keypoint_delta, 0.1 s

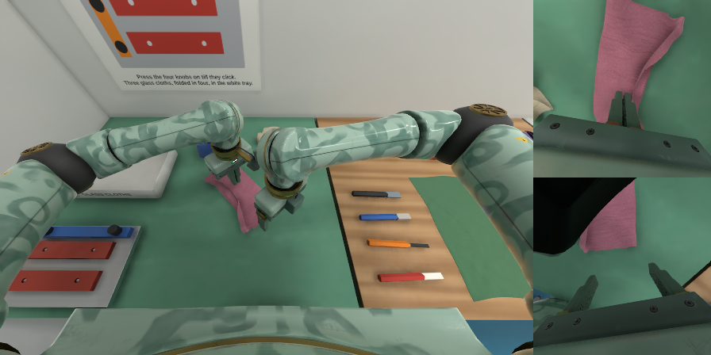R 29 410 182, -1 100 -2, 70 2 71, 90. L -94 438 299, 0 100 -1, -76 -1 -65, 3. Base. Head 0 55. Camera 1290, 0 82 57, 100 0 0

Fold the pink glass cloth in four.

R500500500 L501502499496499497503499503 B500500500 E499500
